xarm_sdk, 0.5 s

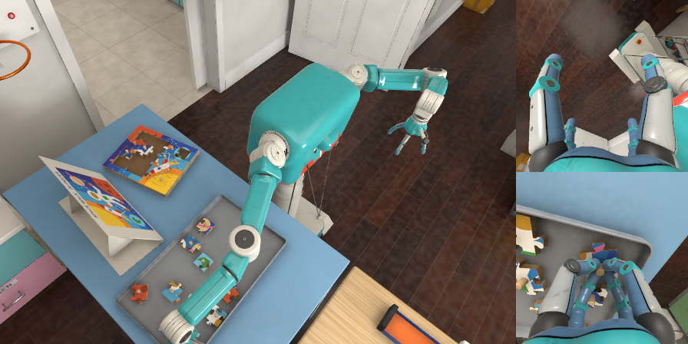R 214 -845 30, -1 0 -100, -47 -88 0, 9, tips 0 -13 123, 10 0 123, 0 10 123, -13 0 123. L 368 205 211, 0 0 -100, 0 -100 0, 126, tips 0 73 123, 73 0 123, 0 -73 123, -73 0 123. Base. Camera 482 -903 1277, -34 46 -82, 76 65 5
right.set_servo_cartesian([214.4, -844.9, 29.9, 179.9, 0.5, -27.9])
right.set_gripper_position(63)
right.move_thumb(0.0, -13.1, 123.3)
right.move_index(9.9, 0.0, 123.1)
right.move_middle(0.0, 9.7, 123.4)
right.move_ring(-12.8, 0.0, 123.4)
left.set_servo_cartesian([368.4, 204.6, 211.2, -180.0, 0.1, 0.0])
left.set_gripper_position(850)
left.move_thumb(0.0, 72.7, 123.1)
left.move_index(72.8, 0.0, 123.1)
left.move_middle(0.0, -72.8, 123.1)
left.move_ring(-72.8, 0.0, 123.1)
base.move(0.0, 0.0, 0.0)

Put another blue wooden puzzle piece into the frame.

right.set_servo_cartesian([214.9, -844.9, 55.6, 179.9, 0.5, -27.8])
right.set_gripper_position(0)
right.move_thumb(0.0, -4.1, 118.3)
right.move_index(-2.1, 0.0, 116.1)
right.move_middle(0.0, -0.4, 117.1)
right.move_ring(0.2, 0.0, 116.4)
